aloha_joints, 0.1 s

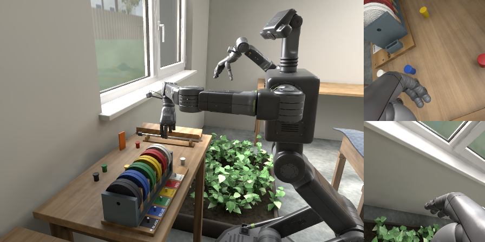R joints 116 97 -73 123 -99 100 -136, 330 -472 304, 0 0 -100, 91 -42 -1, 96, tips 15 -12 123, 21 106 124, 4 106 125, -13 107 122, -28 104 102. L joints 92 -3 -94 54 83 -103 159, 541 -24 76, 7 -30 -95, 20 -93 31, 35, tips 15 -22 124, 24 -72 125, 6 -71 125, -10 -40 66, -22 -39 60. Torso joints 254. Base. Camera 132 1031 534, 28 -90 -33, -95 -30 1
[1.602, -0.059, -1.633, 0.948, 1.457, -1.804, 2.781, 0.36, 0.015, -0.022, 0.124, 0.024, -0.072, 0.125, 0.006, -0.071, 0.125, -0.010, -0.040, 0.066, -0.022, -0.039, 0.060, 2.023, 1.698, -1.268, 2.142, -1.734, 1.738, -2.366, 1.00, 0.015, -0.012, 0.123, 0.021, 0.106, 0.124, 0.004, 0.106, 0.125, -0.013, 0.107, 0.122, -0.028, 0.104, 0.102, 0.254, 0.000, 0.000, 0.000]

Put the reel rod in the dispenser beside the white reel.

[1.602, -0.051, -1.632, 0.955, 1.457, -1.802, 2.779, 0.36, 0.015, -0.022, 0.124, 0.024, -0.071, 0.125, 0.006, -0.071, 0.125, -0.010, -0.040, 0.066, -0.021, -0.039, 0.060, 2.025, 1.689, -1.265, 2.147, -1.734, 1.745, -2.355, 1.00, 0.015, -0.012, 0.123, 0.021, 0.106, 0.124, 0.004, 0.106, 0.125, -0.013, 0.107, 0.122, -0.028, 0.104, 0.102, 0.254, 0.014, 0.019, -0.066]
